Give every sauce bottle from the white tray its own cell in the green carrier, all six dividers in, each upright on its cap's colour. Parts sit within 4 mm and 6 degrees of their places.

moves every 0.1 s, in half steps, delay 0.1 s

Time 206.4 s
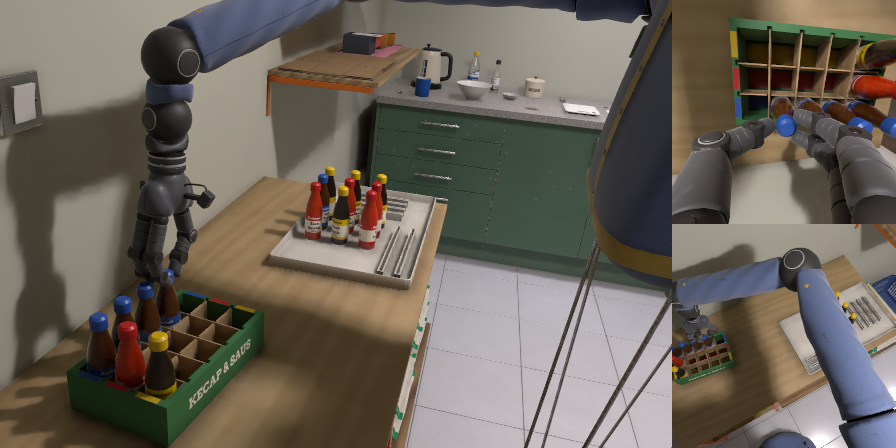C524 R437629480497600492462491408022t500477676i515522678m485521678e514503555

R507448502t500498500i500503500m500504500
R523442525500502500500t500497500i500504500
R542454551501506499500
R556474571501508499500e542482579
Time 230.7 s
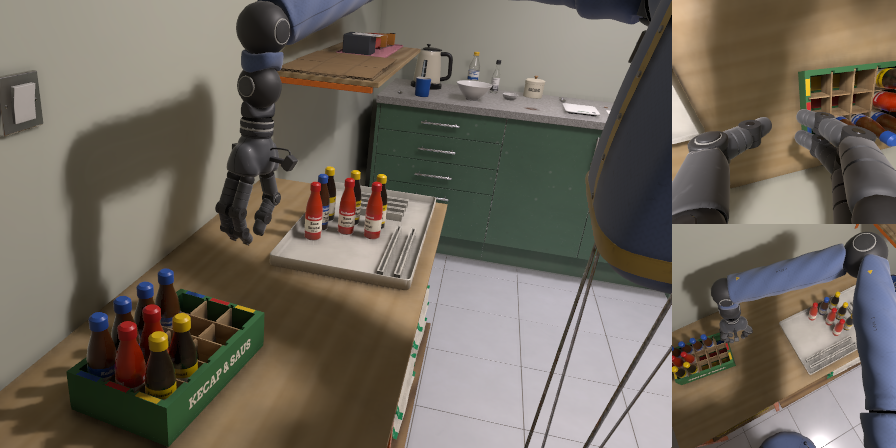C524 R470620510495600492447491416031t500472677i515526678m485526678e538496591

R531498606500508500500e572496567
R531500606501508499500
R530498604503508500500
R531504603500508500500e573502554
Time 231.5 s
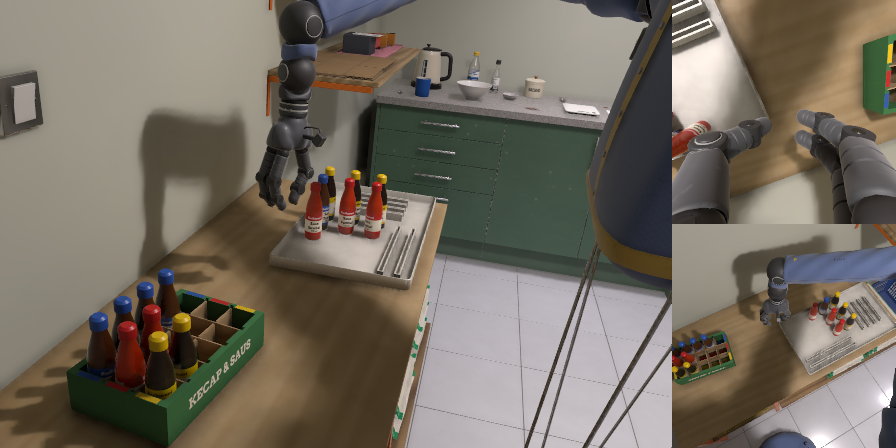C524 R484620557495600493437491423031t500472677i515526678m485526678e570495616

R530498604500510500500e568498534
R531498606501508499500e566500531
R531500606501508499500e562504527
R531500603501508501500e562506524
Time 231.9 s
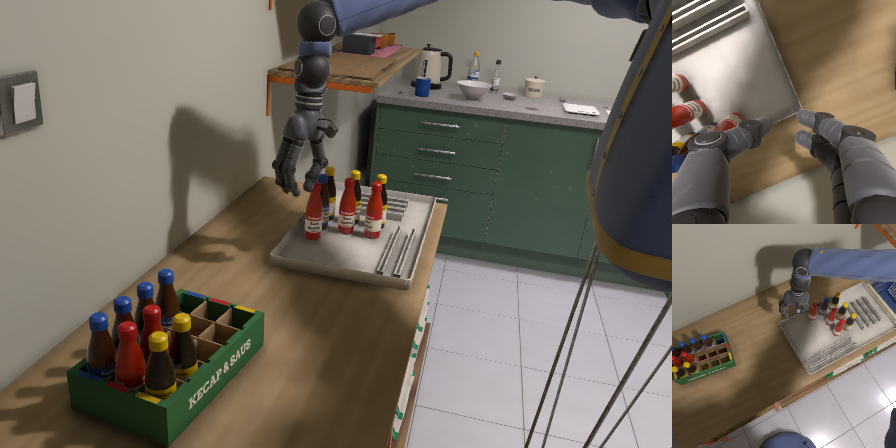C524 R491621580494600493432491427031t500472677i515526678m485526678e586494624

R531500603501508501500e560504523
R531498603500508500500e553506518
R527498593501508499500e541504514
R522500573503506500500e531506509
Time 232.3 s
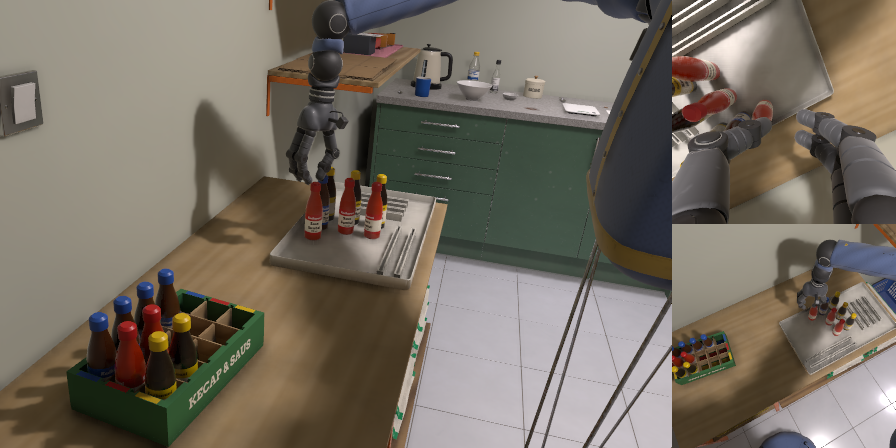C524 R497622603494600493428491432031t500472677i515526678m485526678e599495629

R514498544e520502506
hold
R501494499
hold
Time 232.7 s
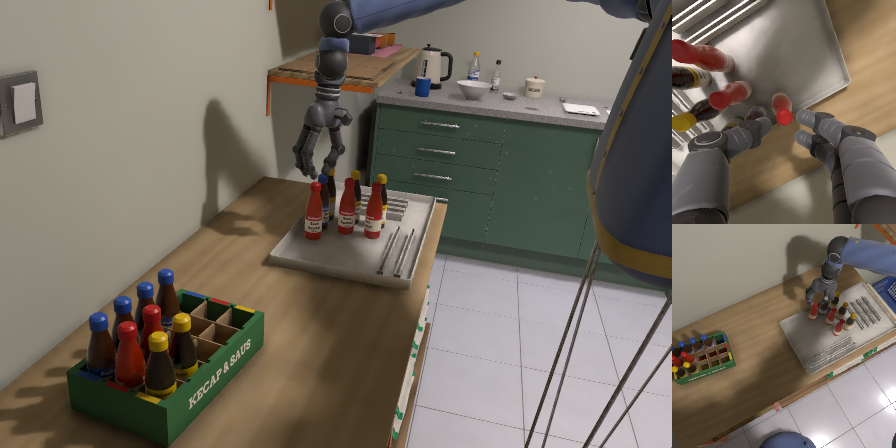C524 R500622611493600494427491433031t500472677i515526678m485526678e605495630

hold
R501512499500502500500
R501526499t500504500i500495500m500495500
R500530497t500505500i500494500
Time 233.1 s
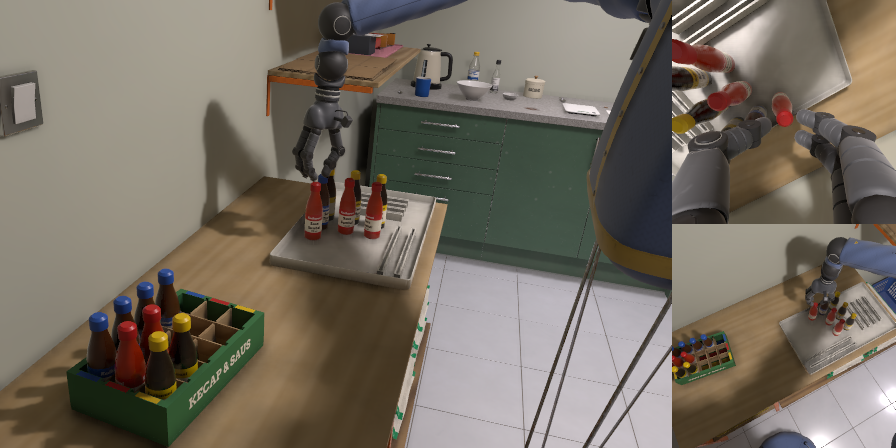C524 R500624612494600494426491433031t500472677i515526678m485526678e604495630

R500526497t500505500i500494500m500495500
R502520496t500505500i500494500m500495500
R502514496t500505500i500494500m500495500
R502506496t500505500i500500499m500495500
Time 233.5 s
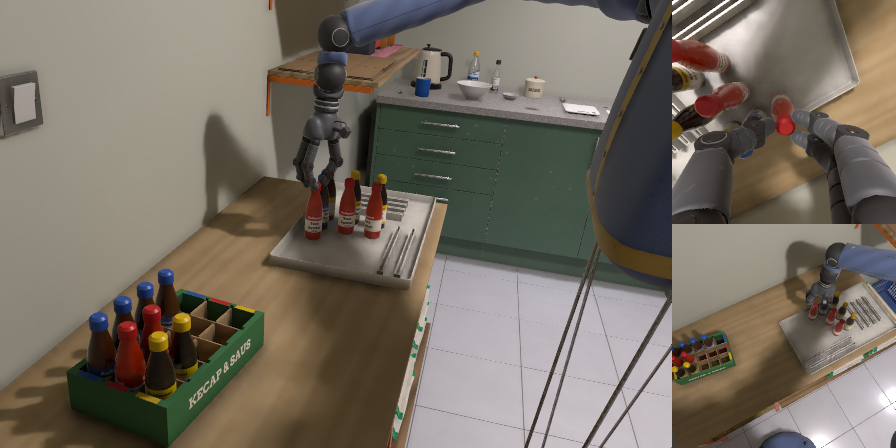C524 R499630612494600494426491433018t500479677i515518679m485520678e603498630

Rt500505498i500495498m500496498
R501500499t500515493i500487495m500488495
R501500499t500525488i500479491m500480491
hold
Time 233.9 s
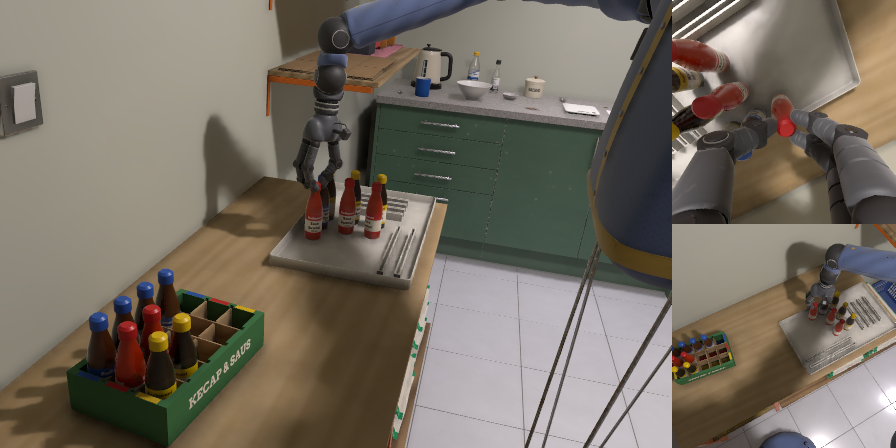C524 R499631611493600494426491433014t500481676i515517678m485519678e603499630

Rt500526487i500479491m500478491
R500494497t500525487
R502472496
R500446492m500479491
R491430470500498500500e490468495
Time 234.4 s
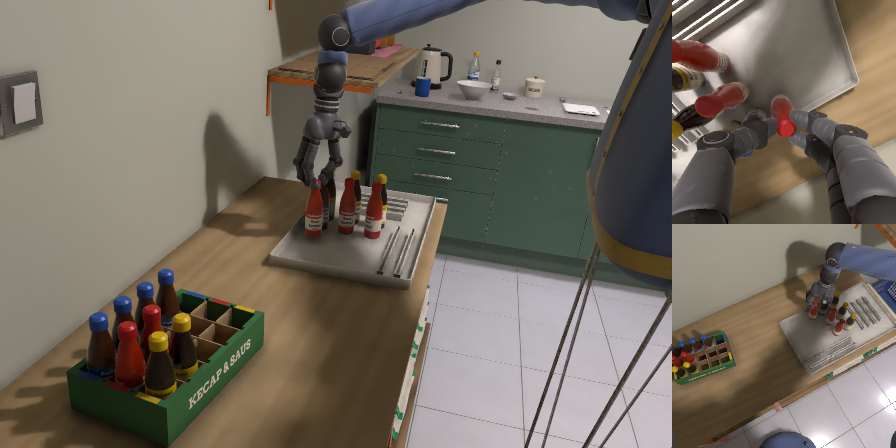C524 R499628611493600494426491433013t500482676i515516677m485518678e603498630

R482432443500494500500e475470491
R471450414501490499500e457482486
R466472400500490497500e440494480
R462482393499488499500e433494476
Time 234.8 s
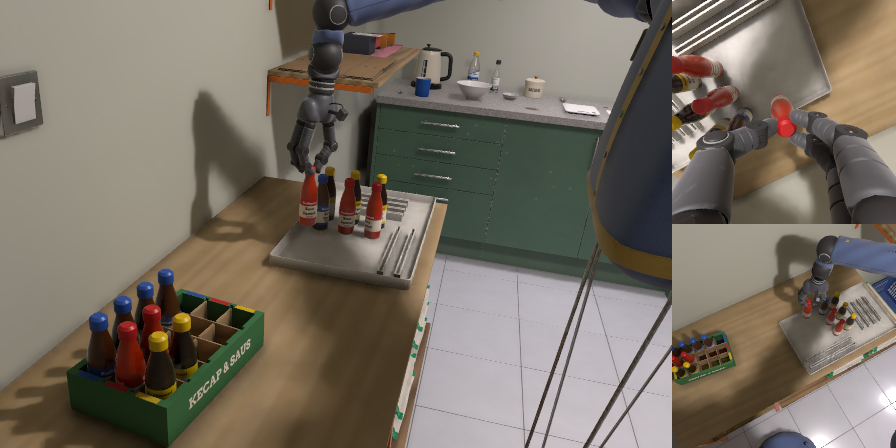C524 R495616598493600494429491430013t500482675i515517677m485518678e600492629

R463484394500488500500e434496474
R466482394500488500500e437494474
R468482393499488501500e432496468
R465482393499490501500e433498467
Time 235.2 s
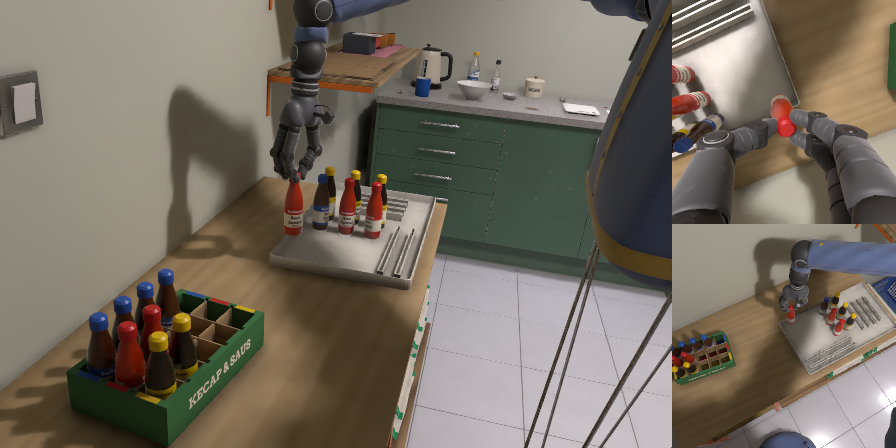C524 R486614576495600494436492424013t500482675i515517677m485518678e585490623

R462482393500490500500e429496463
R463486391500490500500e428498458
R463486391499490501500e426500454
R465490393497490500500e426506451
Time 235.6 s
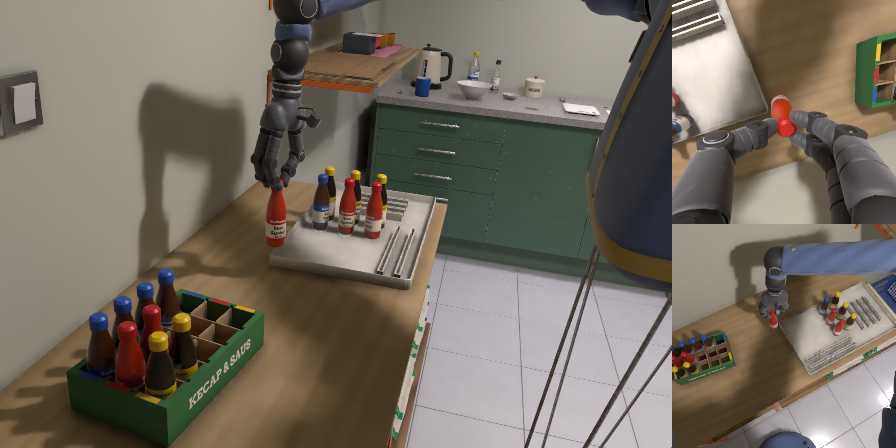C524 R478611553495600493442492419013t500482675i515517677m485518678e569489615

R463490394500492500500e426504448
R465494393500492500500e425504441
R465494390499492501500e428506439
R463494391499492501500e431508439
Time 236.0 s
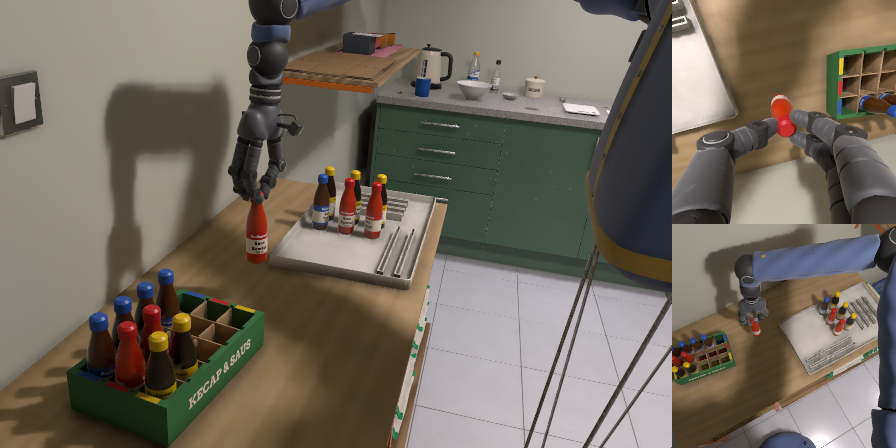C524 R469610530496600493447492416013t500482675i515517677m485518678e553489603

R465494393499494501500e432510437
R465498393499494501500e431508427
R463498391499492501500
R463496391500492500500
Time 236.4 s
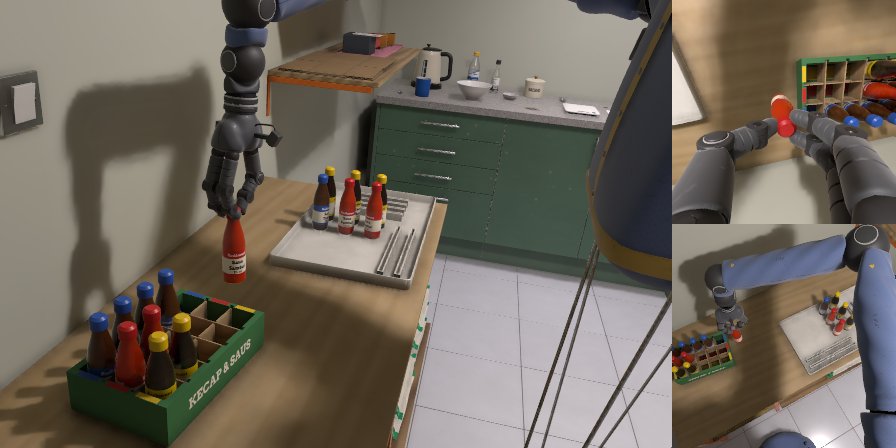C524 R461610507496600492451491413013t500482675i515517677m485518678e537489589

R465492393501494501500
R465498393500494503500e443504419
R465496393499494501500
R465494393500492500500
